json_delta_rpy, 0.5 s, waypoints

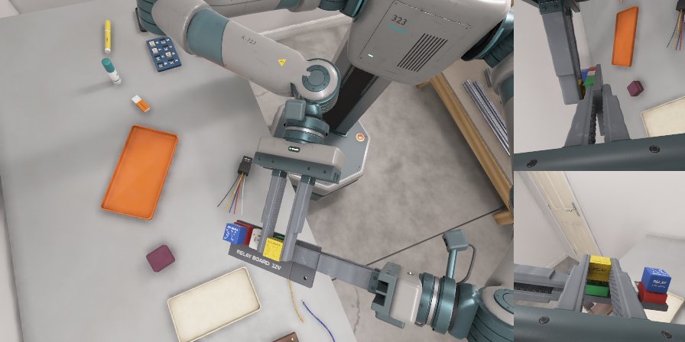R 745 -188 1235, 96 9 -27, -5 -87 -48, 27. L 737 -143 1216, -6 -87 -48, -29 48 -83, 10. Camera 799 -249 1701, -33 -1 -95, -32 94 10

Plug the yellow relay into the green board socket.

{"right": {"position": {"x": -4.0, "y": 6.2, "z": -7.1}, "rotation": {"roll": -1.7, "pitch": -0.8, "yaw": 0.2}, "grip": 0.00}, "left": {"position": {"x": 1.3, "y": -4.0, "z": 8.3}, "rotation": {"roll": -1.6, "pitch": -0.2, "yaw": 0.5}, "grip": 0.00}}
